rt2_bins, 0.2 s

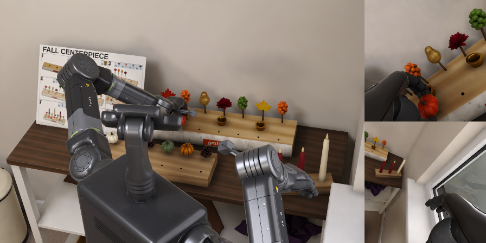R 187 -261 460, 0 0 -100, 100 0 0, 96, tips 15 -12 123, 21 106 124, 4 106 125, -13 107 122, -28 104 102. L 532 454 90, 21 13 -97, -83 -50 -24, 38, tips 15 -20 124, 24 -72 125, 6 -73 125, -10 -43 56, -22 -42 51. Base. Camera -560 -802 1446, 51 58 -63, 72 -69 -6

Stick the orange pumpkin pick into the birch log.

0 128 128 128 128 128 128 0 128 128 128 128 128 128 128 128 128 128 128 128 128 128 128 128 128 124 128 128 128 195 128 128 128 128 128 128 128 128 128 128 128 128 128 128 128 128 128 128
